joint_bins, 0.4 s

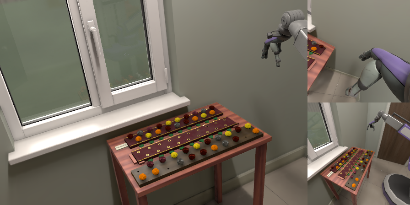R joints 2 115 163 1 -78 -1, 744 0 298, 0 0 -100, 100 0 0, 93, tips 15 -10 122, 24 103 119, 6 105 123, -9 32 82, -19 34 75. Torso joints 468. Camera -427 711 804, 88 -11 -46, -19 -97 -12

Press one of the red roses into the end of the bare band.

127 126 122 135 129 117 233 128 135 128 128 122 130 128 121 128 128 127 127 128 127 126 128
